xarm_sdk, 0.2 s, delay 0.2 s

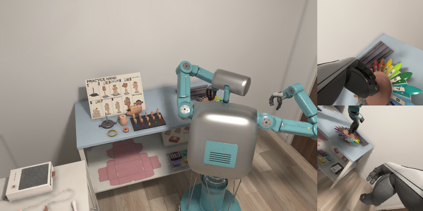R 399 -344 165, -1 0 -100, 86 51 -1, 40, tips 15 20 125, 24 75 125, 7 74 125. L 526 93 96, 0 0 -100, -79 -61 -1, 20, tips 17 -27 125, 23 -59 125, 6 -66 125. Base. Camera -1191 83 1221, 79 20 -58, 23 -97 -2
right.set_servo_cartesian([398.8, -344.1, 164.5, -179.6, -0.1, 120.9])
right.set_gripper_position(351)
right.move_thumb(15.3, 19.7, 124.8)
right.move_index(23.7, 74.6, 125.2)
right.move_middle(6.8, 74.2, 124.7)
left.set_servo_cartesian([526.2, 92.9, 96.2, -179.7, 0.1, -52.3])
left.set_gripper_position(179)
left.move_thumb(16.6, -27.0, 124.6)
left.move_index(23.4, -58.6, 125.3)
left.move_middle(5.5, -65.9, 124.9)
base.move(0.0, 0.0, 0.0)

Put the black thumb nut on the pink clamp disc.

right.set_servo_cartesian([399.0, -344.0, 164.6, -179.6, -0.1, 120.9])
right.move_thumb(15.4, 19.4, 124.9)
right.move_index(23.7, 74.3, 125.9)
right.move_middle(6.8, 74.2, 124.8)
left.set_servo_cartesian([520.9, 90.7, 96.3, -179.9, 0.1, -104.4])
left.set_gripper_position(48)
left.move_thumb(15.7, -37.9, 121.6)
left.move_index(22.3, -52.2, 123.2)
left.move_middle(5.6, -62.1, 123.4)
